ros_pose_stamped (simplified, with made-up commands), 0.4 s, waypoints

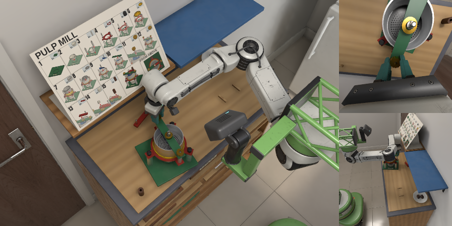R 805 182 208, -1 0 -100, -30 96 0, 27. Base. Camera 259 621 1359, 39 -36 -85, -67 -74 0
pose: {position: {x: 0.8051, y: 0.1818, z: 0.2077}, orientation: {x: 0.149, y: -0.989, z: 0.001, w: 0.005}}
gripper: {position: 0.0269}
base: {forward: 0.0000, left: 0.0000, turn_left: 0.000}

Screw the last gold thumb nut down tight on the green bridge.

pose: {position: {x: 0.8050, y: 0.1818, z: 0.2081}, orientation: {x: -0.268, y: -0.963, z: -0.001, w: 0.005}}
gripper: {position: 0.0000}
base: {forward: 0.0000, left: -0.0001, turn_left: 0.000}
